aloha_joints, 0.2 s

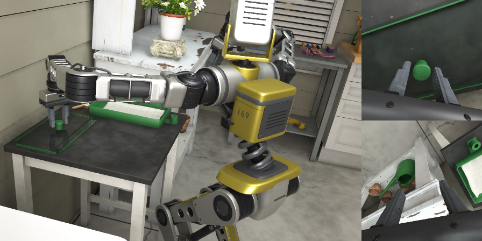R joints 112 53 -75 131 106 -97 64, 333 -157 223, 29 8 -95, -29 96 0, 60. L joints 104 75 -110 88 -86 84 -159, 426 469 38, -1 0 -100, -16 99 0, 38. Torso joints 228. Base. Camera -690 873 609, 69 -60 -41, -61 -78 12
[1.815, 1.316, -1.920, 1.529, -1.504, 1.467, -2.780, 0.35, 1.961, 0.923, -1.313, 2.287, 1.856, -1.698, 1.121, 0.55, 0.228, 0.000, 0.000, 0.000]

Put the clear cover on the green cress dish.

[1.810, 1.318, -1.922, 1.534, -1.510, 1.458, -2.776, 0.30, 1.961, 0.923, -1.314, 2.287, 1.856, -1.698, 1.121, 0.55, 0.228, 0.000, 0.000, 0.000]
